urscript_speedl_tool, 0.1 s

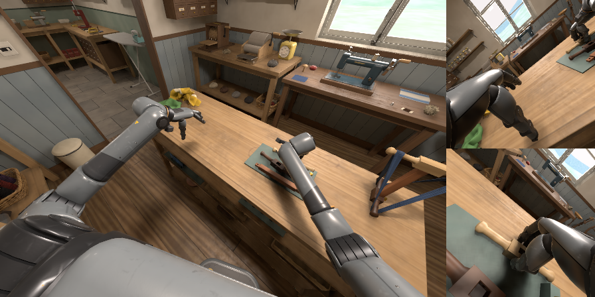R 356 597 478, 0 100 -1, 65 0 76, 31, tips 17 21 124, 25 68 125, 6 68 125, -14 68 121. L -139 442 524, 16 97 18, -66 25 -71, 96, tips 17 13 122, 29 -106 123, 6 -107 125, -18 -107 121. Camera 630, 0 74 67, 100 0 0

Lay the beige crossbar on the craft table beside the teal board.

speedl(in_tool([0.000, 0.000, 0.000, 0.00, 0.00, 0.00]), a=5) # right
rq_move(221) # right
set_thumb([0.010, 0.144, -0.040]) # right
set_index([-0.011, -0.063, -0.020]) # right
set_middle([0.000, -0.033, -0.010]) # right
set_ring([0.000, 0.000, 0.000]) # right
speedl(in_tool([0.000, 0.000, 0.000, 0.00, 0.00, 0.00]), a=5) # left
rq_move(0) # left
set_thumb([0.000, 0.000, 0.000]) # left
set_index([0.000, 0.000, 0.000]) # left
set_middle([0.000, 0.000, 0.000]) # left
set_ring([0.000, 0.000, 0.000]) # left
